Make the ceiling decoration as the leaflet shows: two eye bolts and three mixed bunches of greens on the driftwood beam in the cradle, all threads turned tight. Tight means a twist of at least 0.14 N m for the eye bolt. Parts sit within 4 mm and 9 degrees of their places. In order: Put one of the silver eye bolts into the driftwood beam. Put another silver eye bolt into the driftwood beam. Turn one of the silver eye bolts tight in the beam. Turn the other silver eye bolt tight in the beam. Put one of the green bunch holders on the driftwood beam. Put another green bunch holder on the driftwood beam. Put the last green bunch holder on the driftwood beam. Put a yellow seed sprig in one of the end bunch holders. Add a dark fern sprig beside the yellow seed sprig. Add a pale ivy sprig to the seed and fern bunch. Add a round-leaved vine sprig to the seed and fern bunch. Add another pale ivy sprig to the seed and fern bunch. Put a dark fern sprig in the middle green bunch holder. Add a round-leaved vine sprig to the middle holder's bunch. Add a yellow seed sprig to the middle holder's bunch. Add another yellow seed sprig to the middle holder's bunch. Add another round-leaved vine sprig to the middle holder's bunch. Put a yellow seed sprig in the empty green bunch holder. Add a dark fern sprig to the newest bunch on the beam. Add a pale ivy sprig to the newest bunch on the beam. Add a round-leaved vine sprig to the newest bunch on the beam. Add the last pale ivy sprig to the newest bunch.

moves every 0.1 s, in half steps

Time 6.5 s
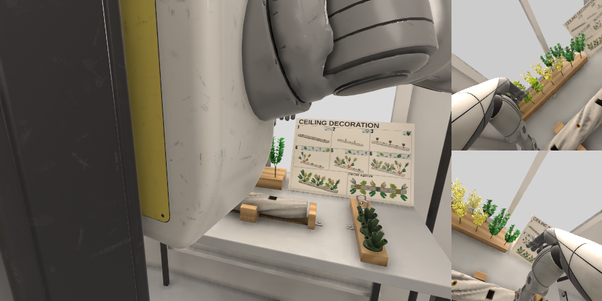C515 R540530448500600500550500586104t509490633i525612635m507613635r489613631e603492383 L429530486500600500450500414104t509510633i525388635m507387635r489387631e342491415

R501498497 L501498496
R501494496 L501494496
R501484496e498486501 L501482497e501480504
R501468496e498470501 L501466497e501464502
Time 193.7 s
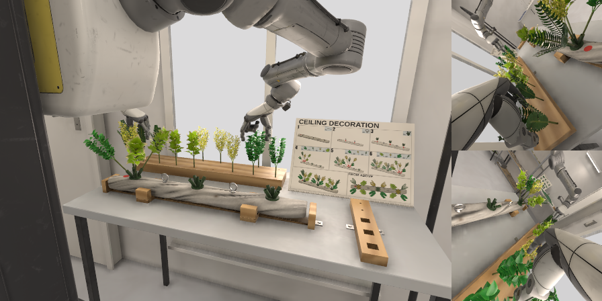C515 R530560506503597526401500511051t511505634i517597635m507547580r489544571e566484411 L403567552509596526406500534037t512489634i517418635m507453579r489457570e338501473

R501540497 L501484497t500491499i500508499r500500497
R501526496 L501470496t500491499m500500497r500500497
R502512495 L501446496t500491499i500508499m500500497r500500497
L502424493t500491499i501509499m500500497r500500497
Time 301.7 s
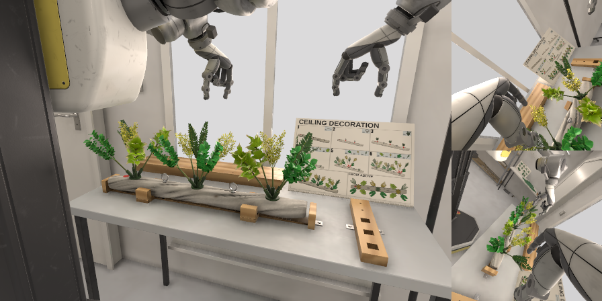C515 R582508416508598517412499547050t511505634i517597635m507547580r489543571e574473318 L495512453490599507431498428038t512487634i516412636m507453580r489456571e403449473

hold
hold
hold
hold
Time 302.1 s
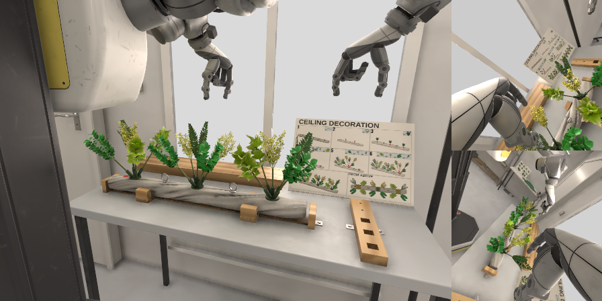C515 R582508416508598517412499547050t511505634i517597635m507547580r489543571e574473318 L495512453490599507431498428038t512487634i516412636m507453580r489456571e403449473

done
